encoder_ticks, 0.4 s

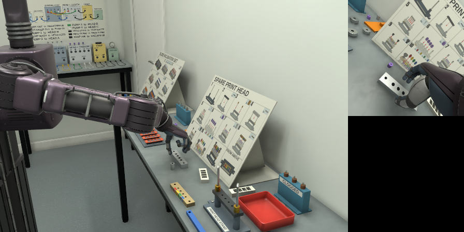R joints 74 2 -103 89 36 -70 85, 482 145 41, 0 0 -100, 96 28 0, 41, tips 13 13 104, 20 66 106, 5 66 105, -8 34 55, -18 33 50. Torso joints 725. Base. Camera 413 -968 559, 5 94 -33, 100 -6 -3
2892,2073,881,3061,2460,1248,3019,41,13,13,104,20,66,106,5,66,105,-8,34,55,-18,33,50,725,0,0,2048

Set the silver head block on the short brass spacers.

2857,2065,867,3027,2421,1269,3028,41,13,13,105,20,66,106,5,67,105,-8,34,55,-17,33,50,725,0,0,2048
